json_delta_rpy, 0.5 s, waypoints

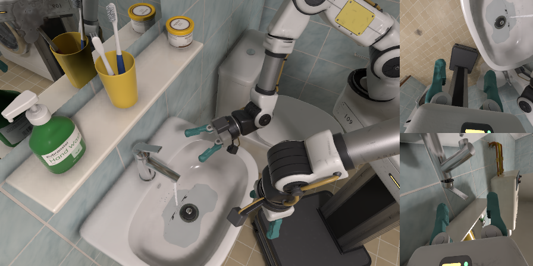R 564 -172 1032, 97 17 -18, -17 98 0, 72. L 486 68 1102, 0 0 -100, 0 -100 0, 72. Camera 684 226 1665, -18 -56 -81, -96 28 3

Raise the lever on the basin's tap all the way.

{"right": {"position": {"x": -5.1, "y": -0.5, "z": -0.1}, "rotation": {"roll": 0.1, "pitch": -0.1, "yaw": 0.1}}, "left": {"position": {"x": 0.1, "y": -0.3, "z": -0.1}, "rotation": {"roll": 0.0, "pitch": -0.1, "yaw": 0.0}}}
